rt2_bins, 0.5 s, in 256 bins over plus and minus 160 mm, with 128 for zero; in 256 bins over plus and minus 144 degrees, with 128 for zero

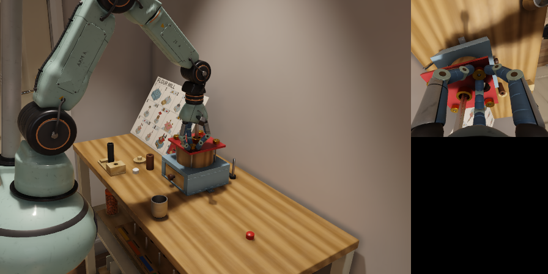R 429 15 168, 0 1 -100, -70 71 1, 23, tips 0 -20 146, 16 9 145, -17 10 146. Base. Camera -203 -941 641, 54 76 -36, 82 -57 5

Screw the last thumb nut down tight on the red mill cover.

0 128 128 128 128 128 146 246 128 132 126 121 124 123 134 125 124 128 128 128
